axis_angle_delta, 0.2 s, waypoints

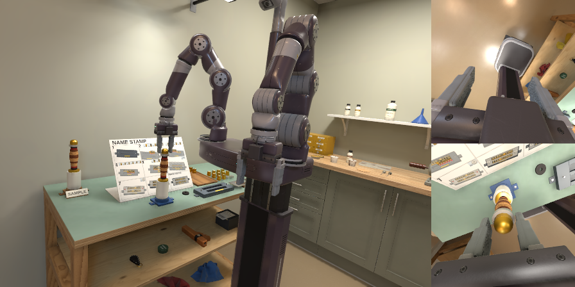R 204 -341 1113, 0 0 -100, -97 22 0, 42. L 275 232 1147, -1 0 -100, 20 -98 0, 94. Base. Camera 806 596 1363, -69 -70 -18, -72 69 10

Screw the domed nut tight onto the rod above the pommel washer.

right position: 0.1 0.1 -0.1; rotation: 0.00 0.00 1.00 28.0
left position: 0.0 0.0 0.0
base: 0.0 0.0 0.0
